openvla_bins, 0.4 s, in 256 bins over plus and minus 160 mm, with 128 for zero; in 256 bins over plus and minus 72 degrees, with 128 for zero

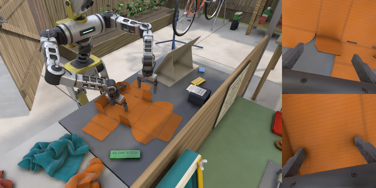R -142 81 1218, 13 60 79, 86 33 -39, 108. L 40 -31 1226, 0 77 64, -85 -33 40, 105. Base. Camera 1659, 0 -77 -64

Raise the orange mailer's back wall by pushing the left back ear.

128 128 128 128 128 128 250 118 147 153 128 128 128 253 128 128 128
